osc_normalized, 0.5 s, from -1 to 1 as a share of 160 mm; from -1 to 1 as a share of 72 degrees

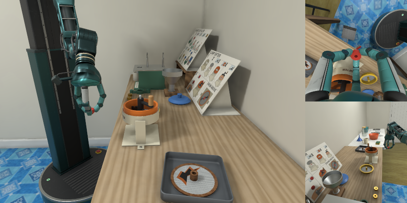R 500 -185 138, 0 -1 -100, -72 69 -1, 21, tips 0 -19 151, 16 9 151, -16 9 151. Base. Camera 1068 -532 412, -59 72 -36, 77 63 0

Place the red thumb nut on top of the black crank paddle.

[0.299, 0.453, 0.415, -0.001, 0.003, 0.183, 0.92, 0.000, 0.000, 0.000, 0.000, 0.000, 0.000, 0.000, 0.000, 0.000, 0.000, 0.000, 0.000]
